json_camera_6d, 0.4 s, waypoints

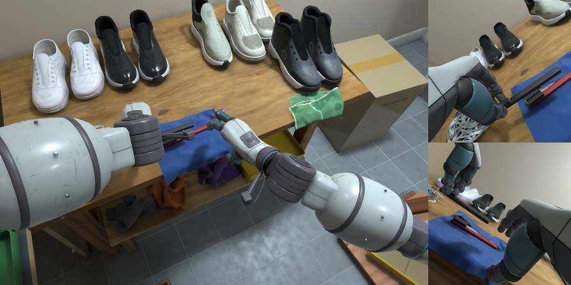R 22 -3 811, -33 7 94, -44 -89 -9, 79, tips 21 8 153, 30 107 155, 6 108 154. L -187 -13 780, -13 44 89, 36 86 -37, 6, tips 22 -45 153, 30 -72 154, 6 -71 154. Base. Camera 1495, 1 -56 -83
{"right": {"position": [0.022, -0.003, 0.811], "rotation": [-0.834, 0.447, -0.322, -0.444, -0.892, -0.087], "gripper": 0.079, "thumb": [0.021, 0.008, 0.153], "index": [0.030, 0.107, 0.155], "middle": [0.006, 0.108, 0.154]}, "left": {"position": [-0.187, -0.013, 0.780], "rotation": [0.925, -0.269, 0.269, 0.357, 0.859, -0.368], "gripper": 0.006, "thumb": [0.022, -0.045, 0.153], "index": [0.030, -0.072, 0.154], "middle": [0.006, -0.071, 0.154]}, "base": [0.000, 0.000, 0.000]}

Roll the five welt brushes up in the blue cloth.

{"right": {"position": [-0.012, -0.031, 0.824], "rotation": [-0.849, 0.430, -0.307, -0.487, -0.863, 0.138], "gripper": 0.078, "thumb": [0.021, 0.009, 0.153], "index": [0.030, 0.107, 0.154], "middle": [0.006, 0.108, 0.154]}, "left": {"position": [-0.213, 0.000, 0.767], "rotation": [0.925, -0.273, 0.263, 0.358, 0.857, -0.371], "gripper": 0.000, "thumb": [0.022, -0.057, 0.149], "index": [0.029, -0.064, 0.152], "middle": [0.006, -0.066, 0.153]}, "base": [0.000, 0.000, 0.000]}
